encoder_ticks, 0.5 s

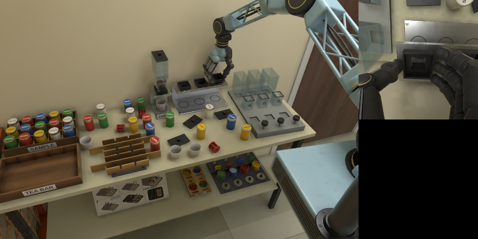R joints 0 65 19 63 -22 53 -74, 916 148 161, 3 0 -100, -11 99 0, 53, tips 0 -39 176, 30 37 178, 0 37 178, -30 37 178. Torso joints 609. Base. Camera -281 600 962, 73 -15 -66, -19 -98 1
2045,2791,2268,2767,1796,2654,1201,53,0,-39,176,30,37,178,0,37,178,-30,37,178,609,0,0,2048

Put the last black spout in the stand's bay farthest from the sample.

2044,2798,2265,2769,1794,2644,1203,38,0,-29,174,30,31,177,0,31,177,-30,31,177,609,0,0,2048
